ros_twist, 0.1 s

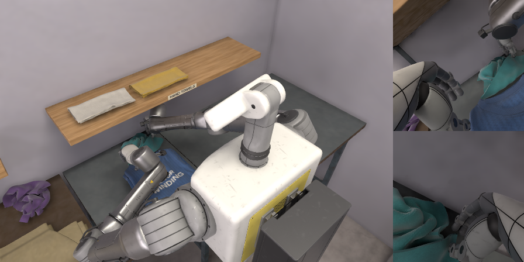R 840 -159 32, -7 2 -100, 98 -18 -7, 22, tips 16 33 133, 25 71 135, 7 71 135, -11 70 131. L 614 67 158, 26 0 -97, -97 0 -26, 43, tips 14 -21 134, 25 -81 135, 6 -80 135, -11 -81 132. Base. Camera -235 415 1139, 57 -47 -67, -64 -77 0

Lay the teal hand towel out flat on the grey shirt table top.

right_twist: {linear: {x: 0.003, y: -0.004, z: -0.009}, angular: {x: 0.00, y: 0.00, z: 0.00}}
right_gripper: {position: 0.026}
right_thumb: {thumb_x: -0.007, thumb_y: -0.033, thumb_z: 0.016}
right_index: {index_x: 0.000, index_y: 0.011, index_z: 0.008}
right_middle: {middle_x: 0.000, middle_y: 0.000, middle_z: 0.000}
right_ring: {ring_x: 0.000, ring_y: 0.033, ring_z: 0.000}
left_twist: {linear: {x: 0.000, y: 0.000, z: 0.000}, angular: {x: 0.00, y: 0.00, z: 0.00}}
left_gripper: {position: 0.044}
left_thumb: {thumb_x: 0.000, thumb_y: 0.000, thumb_z: 0.000}
left_index: {index_x: 0.000, index_y: 0.000, index_z: 0.000}
left_middle: {middle_x: 0.000, middle_y: 0.000, middle_z: 0.000}
left_ring: {ring_x: 0.000, ring_y: 0.000, ring_z: 0.000}
cmd_vel: {linear: {x: 0.000, y: 0.000}, angular: {z: 0.00}}
